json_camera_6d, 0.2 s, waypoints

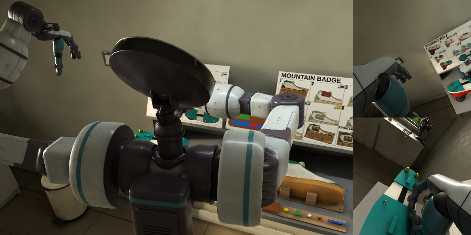R -33 82 1692, 11 82 56, -87 -20 45, 0, tips 14 45 134, 36 69 136, 9 56 88. L -421 -212 1353, 10 83 56, -24 56 -79, 119, tips 21 14 152, 30 -130 154, 6 -130 154. Base. Camera 1216, -10 -82 -56
{"right": {"position": [-0.033, 0.082, 1.692], "rotation": [-0.482, 0.539, -0.691, -0.870, -0.196, 0.453], "gripper": 0.000, "thumb": [0.014, 0.045, 0.134], "index": [0.036, 0.069, 0.136], "middle": [0.009, 0.056, 0.088]}, "left": {"position": [-0.421, -0.212, 1.353], "rotation": [0.965, 0.053, -0.258, -0.242, 0.563, -0.790], "gripper": 0.119, "thumb": [0.021, 0.014, 0.152], "index": [0.030, -0.130, 0.154], "middle": [0.006, -0.130, 0.154]}, "base": [0.000, 0.000, 0.000]}

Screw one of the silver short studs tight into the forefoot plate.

{"right": {"position": [-0.033, 0.083, 1.692], "rotation": [-0.482, 0.543, -0.687, -0.868, -0.192, 0.457], "gripper": 0.001, "thumb": [0.022, 0.049, 0.131], "index": [0.031, 0.066, 0.133], "middle": [0.009, 0.056, 0.088]}, "left": {"position": [-0.421, -0.213, 1.353], "rotation": [0.965, 0.053, -0.256, -0.241, 0.563, -0.791], "gripper": 0.119, "thumb": [0.021, 0.014, 0.152], "index": [0.030, -0.130, 0.154], "middle": [0.006, -0.130, 0.154]}, "base": [0.000, 0.000, 0.000]}
